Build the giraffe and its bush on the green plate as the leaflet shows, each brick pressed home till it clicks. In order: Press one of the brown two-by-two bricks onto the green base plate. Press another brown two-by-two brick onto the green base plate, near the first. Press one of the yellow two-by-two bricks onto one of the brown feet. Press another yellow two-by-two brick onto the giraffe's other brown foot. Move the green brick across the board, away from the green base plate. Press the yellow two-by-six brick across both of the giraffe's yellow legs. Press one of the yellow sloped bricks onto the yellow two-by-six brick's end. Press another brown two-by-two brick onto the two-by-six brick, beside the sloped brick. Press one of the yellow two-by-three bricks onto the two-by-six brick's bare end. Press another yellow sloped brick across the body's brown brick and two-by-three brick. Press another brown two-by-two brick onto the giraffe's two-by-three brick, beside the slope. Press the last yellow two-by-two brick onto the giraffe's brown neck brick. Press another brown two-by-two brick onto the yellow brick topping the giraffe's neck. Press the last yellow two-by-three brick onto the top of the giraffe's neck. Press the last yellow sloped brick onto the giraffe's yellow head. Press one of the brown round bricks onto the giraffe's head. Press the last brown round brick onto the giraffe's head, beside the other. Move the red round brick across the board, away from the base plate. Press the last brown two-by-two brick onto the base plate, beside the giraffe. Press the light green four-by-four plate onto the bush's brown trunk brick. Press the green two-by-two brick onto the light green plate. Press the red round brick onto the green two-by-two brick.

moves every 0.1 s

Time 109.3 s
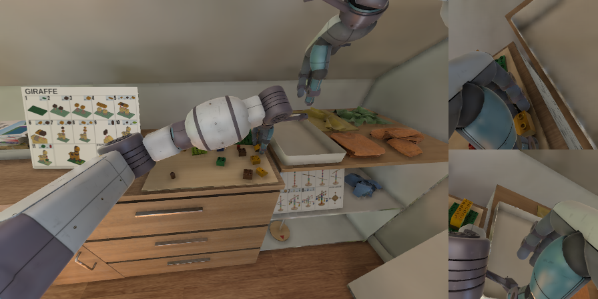C536 R560532356500600499522501598044t521526654i530590655m505590654e644505262 L542594384501600500504500400040t522472653i530412654m506412654e433570337

hold
hold
Lt500497500i500503500m500504500
Lt500495500i500504500m500505500
Li500504500m500505500
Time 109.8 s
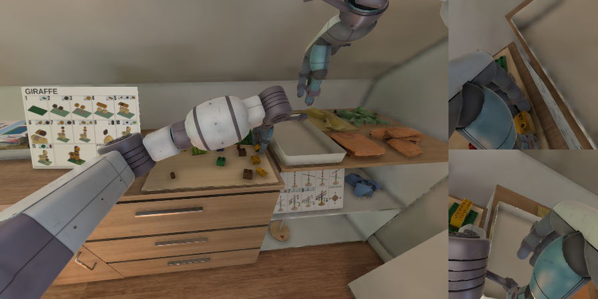C536 R560532356500600499522501598044t521526654i530590655m505590654e644505262 L542594384501600500504500400033t522469653i530415654m506416654e433570337

Lt500496500i500504500m500505500
Lt500497500i500504500m500505500
Lt500501500i500504500m500505500
Lt500495499i500502499m500501499
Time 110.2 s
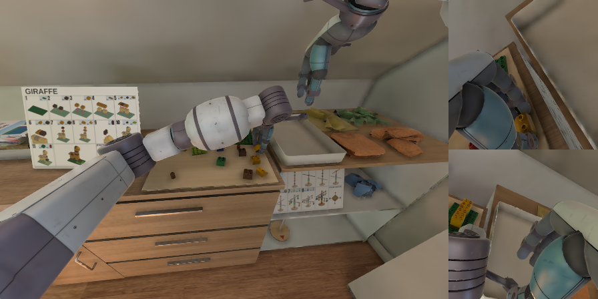C536 R560532356500600499522501598044t521526654i530590655m505590654e644505262 L542594384501600500504500400029t522469653i530419655m506420655e433570337

Lt501483496i500509498m500504498
Lt502471491i500514495m500507496
Lt503470490i500517494m500509496
L500497500i499519494m501511496
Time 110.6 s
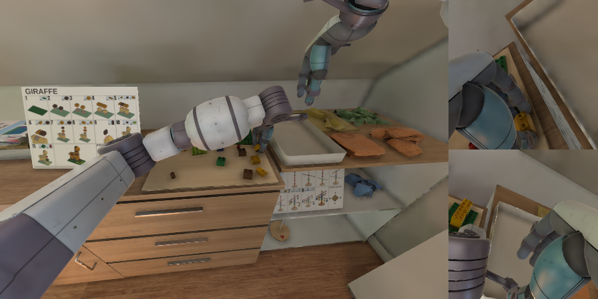C536 R560532356500600499522501598044t521526654i530590655m505590654e644505262 L542594384501600500504500400025t522465653i530419654m506419654e433570337

L500491500e500492502
L500485500
L500480500
L500484500
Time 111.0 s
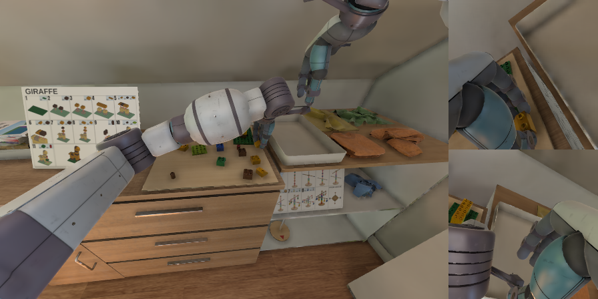C536 R560532356500600499522501598044t521526654i530590655m505590654e644505262 L542587384501600501504501400025t522465653i529419654m506419654e433567337

L500491500
hold
hold
hold
L498492505500507500500
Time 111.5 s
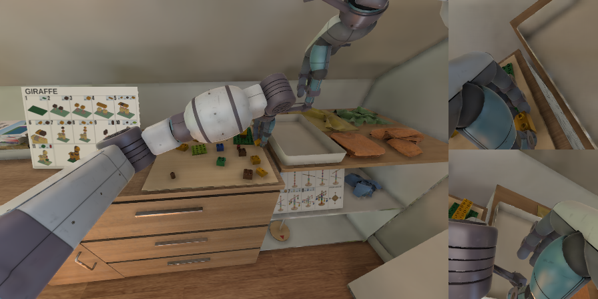C536 R560532356500600499522501598044t521526654i530590655m505590654e644505262 L542586383501600500504500400025t522465653i529419654m506419654e434566338

L497485510500514500500
L495482513500517500500
L495485513500518500500e482490499
L495485514500519500500e483490499
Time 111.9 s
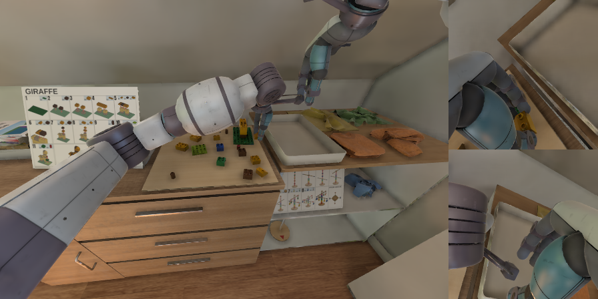C536 R560532356500600499522501598044t521526654i530590655m505590654e644505262 L541580388500600501482501402025t522465653i529419654m506419654e428562338

L495485515500519499500e485492499
L494487515500519499500e485495498
L494489516500519499500
L493490517500519499500
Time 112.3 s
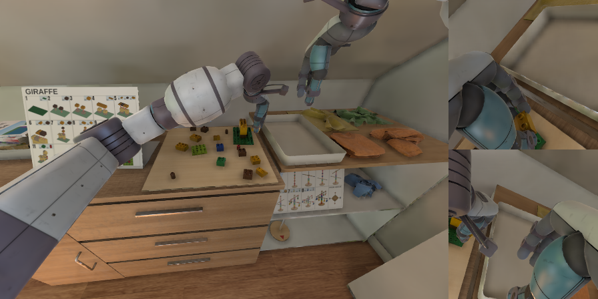C536 R560532356500600499522501598044t521526654i530590655m505590654e644506262 L539574394500600501455501411025t522465653i529419654m506419654e423559337

L493492519500518499500
L494494519500518499500
L494495519500518499500
L493496519500519500500
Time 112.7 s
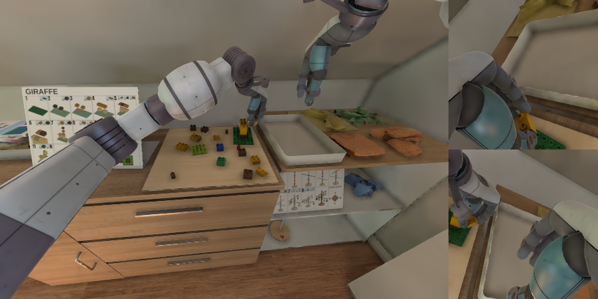C536 R560532356500600499522501598044t521526654i530590655m505590654e644506262 L536571402500600501433501426025t522465653i529419654m506419654e421558337

L493497519500519500500
L494497519501518499500e502496501
L494498519501518499500
L493499520500518500500
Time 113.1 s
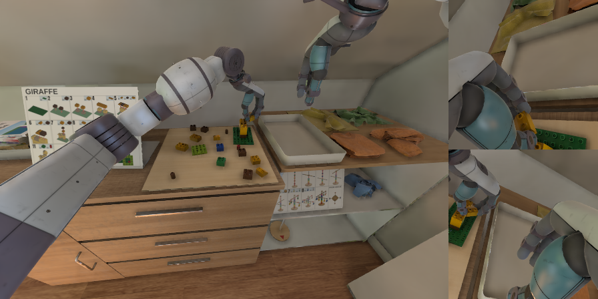C536 R560532356500600499522501598044t521526654i530590655m505590654e644506262 L534570409501600502417501444025t522465653i529419654m506419654e423556338

L493500520500518499500
L493500520500518499500
L493501519500519500500
L493500519500519501500
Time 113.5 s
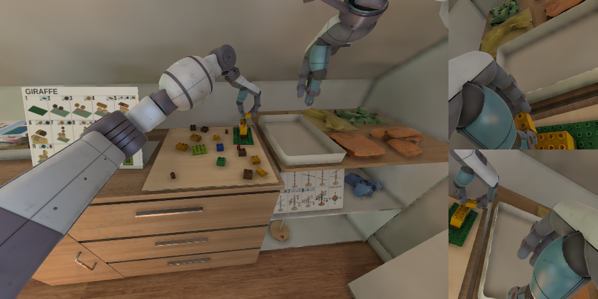C536 R560532356500600499522501598044t521526654i530590655m505590654e644505262 L531570419502600501404502472025t522465653i529419654m506419654e430555339

L494500519500518500500
L494500520501518500500
L494501519501518500500
L496510512501515500500
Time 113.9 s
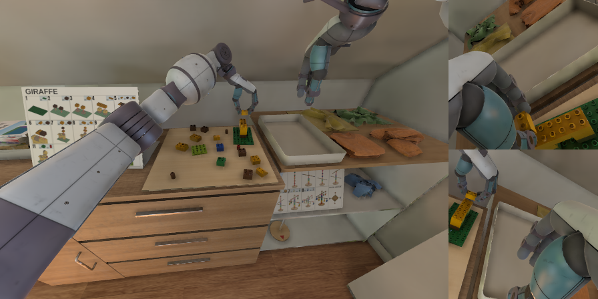C536 R560532356500600499522501598044t521526654i530590655m505590654e644505262 L528570427503600501400503498025t522465653i529419654m506419654e443549341

L498517505500511501500
L499515501500506501500
hold
hold
